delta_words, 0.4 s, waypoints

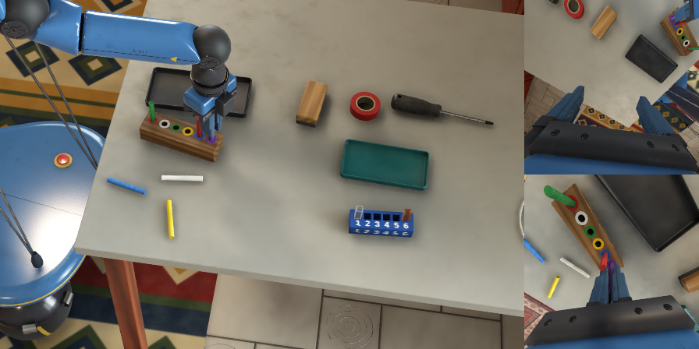R -48 1345 1020, 0 100 0, 64 0 76, 9. L 52 1153 1267, 2 100 -1, -96 1 -28, 94. Camera 1424, 3 83 56, 100 -4 0

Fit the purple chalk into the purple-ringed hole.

R down 9 close 2
